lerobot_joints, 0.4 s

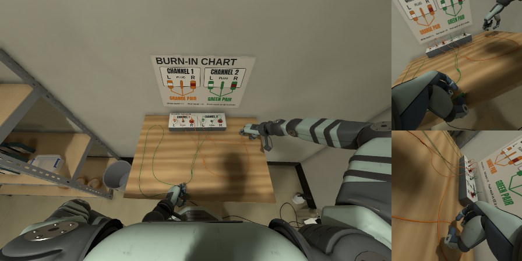R joints 95 49 38 86 4 -10 -107, 526 -272 38, 12 -8 -99, 53 85 0, 10, tips 15 23 90, 14 56 92, 6 36 62, -9 34 56. L joints 22 38 61 132 -82 46 -134, 237 44 23, 5 -50 -87, -100 -9 0, 11, tips 14 -23 90, 15 -56 92, 5 -36 63, -8 -34 56. Torso joints 804. Base. Head 0 57. Camera 123 -1 724, 54 0 -84, 0 -100 0
{"right_j1.pos": 95.3, "right_j2.pos": 49.1, "right_j3.pos": 37.7, "right_j4.pos": 86.4, "right_j5.pos": 4.1, "right_j6.pos": -10.1, "right_j7.pos": -106.6, "right_grip.pos": 13, "right_thumb_x.pos": 14.7, "right_thumb_y.pos": 23.2, "right_thumb_z.pos": 90.3, "right_index_x.pos": 14.4, "right_index_y.pos": 55.9, "right_index_z.pos": 91.5, "right_middle_x.pos": 5.7, "right_middle_y.pos": 36.5, "right_middle_z.pos": 61.8, "right_ring_x.pos": -8.5, "right_ring_y.pos": 33.6, "right_ring_z.pos": 55.7, "left_j1.pos": 22.0, "left_j2.pos": 38.0, "left_j3.pos": 60.9, "left_j4.pos": 131.5, "left_j5.pos": -82.5, "left_j6.pos": 46.2, "left_j7.pos": -133.8, "left_grip.pos": 13, "left_thumb_x.pos": 14.2, "left_thumb_y.pos": -22.9, "left_thumb_z.pos": 90.5, "left_index_x.pos": 14.7, "left_index_y.pos": -56.1, "left_index_z.pos": 91.9, "left_middle_x.pos": 5.1, "left_middle_y.pos": -36.4, "left_middle_z.pos": 62.6, "left_ring_x.pos": -8.2, "left_ring_y.pos": -33.6, "left_ring_z.pos": 55.8, "t1.pos": 804.2, "forward.pos": 0.0, "left.pos": 0.0, "turn_left.pos": 0.0, "pan.pos": -0.1, "tilt.pos": 57.2}

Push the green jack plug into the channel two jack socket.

{"right_j1.pos": 95.4, "right_j2.pos": 49.2, "right_j3.pos": 37.7, "right_j4.pos": 86.5, "right_j5.pos": 4.1, "right_j6.pos": -10.1, "right_j7.pos": -106.6, "right_grip.pos": 13, "right_thumb_x.pos": 14.6, "right_thumb_y.pos": 22.7, "right_thumb_z.pos": 90.3, "right_index_x.pos": 14.4, "right_index_y.pos": 56.2, "right_index_z.pos": 91.5, "right_middle_x.pos": 5.7, "right_middle_y.pos": 36.5, "right_middle_z.pos": 62.0, "right_ring_x.pos": -8.5, "right_ring_y.pos": 33.4, "right_ring_z.pos": 55.3, "left_j1.pos": 22.8, "left_j2.pos": 40.3, "left_j3.pos": 63.7, "left_j4.pos": 127.7, "left_j5.pos": -72.8, "left_j6.pos": 46.6, "left_j7.pos": -124.4, "left_grip.pos": 13, "left_thumb_x.pos": 14.2, "left_thumb_y.pos": -22.8, "left_thumb_z.pos": 90.9, "left_index_x.pos": 14.6, "left_index_y.pos": -56.2, "left_index_z.pos": 91.9, "left_middle_x.pos": 4.9, "left_middle_y.pos": -36.5, "left_middle_z.pos": 63.0, "left_ring_x.pos": -8.2, "left_ring_y.pos": -33.6, "left_ring_z.pos": 56.1, "t1.pos": 803.7, "forward.pos": -0.2, "left.pos": 0.2, "turn_left.pos": 0.0, "pan.pos": -0.1, "tilt.pos": 57.2}
